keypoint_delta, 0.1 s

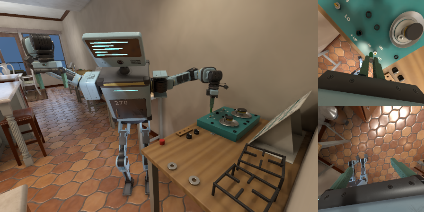R -548 147 724, 0 100 0, -100 0 -6, 110. L 364 359 941, -1 100 -1, -19 -1 -98, 12. Base. Camera 1343, -1 35 94, 100 2 0

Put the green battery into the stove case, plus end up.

R500500500 L537502525504500512499499489 B500500500
